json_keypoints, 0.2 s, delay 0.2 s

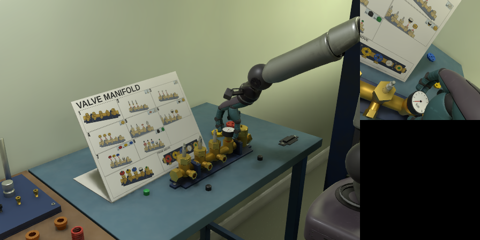R 501 21 101, -1 0 -100, 99 -16 -1, 52, tips 15 13 125, 23 80 126, 7 80 126, -10 40 66, -21 40 59. Base. Camera -217 966 632, 65 -65 -38, -71 -70 -1
{"arm": {"points": [501.7, 21.0, 221.0, 465.1, 26.6, 101.3, 536.0, 15.1, 100.7], "thumb": [14.8, 13.0, 124.7], "index": [23.4, 79.8, 125.5], "middle": [6.6, 80.1, 125.8], "ring": [-10.2, 40.1, 65.8], "little": [-21.2, 39.5, 59.2]}, "base": [0.0, 0.0, 0.000]}

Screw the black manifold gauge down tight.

{"arm": {"points": [500.2, 19.6, 221.8, 466.1, 9.4, 101.7, 535.1, 29.6, 101.9], "thumb": [15.1, 12.6, 124.6], "index": [23.4, 79.9, 125.5], "middle": [6.6, 79.9, 125.8], "ring": [-10.3, 40.0, 65.8], "little": [-21.0, 39.8, 59.1]}, "base": [0.0, 0.1, 0.000]}
